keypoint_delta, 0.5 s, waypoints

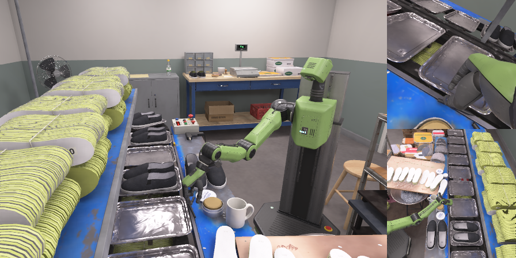R 2 646 876, 11 97 -23, -96 4 -29, 6, tips 15 31 124, 16 60 125, 6 44 74, -10 40 66. Camera 1402, 0 35 94, 100 0 0

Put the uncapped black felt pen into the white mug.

R501561499496499499505499501t500501501i500502500m500499500r500500499
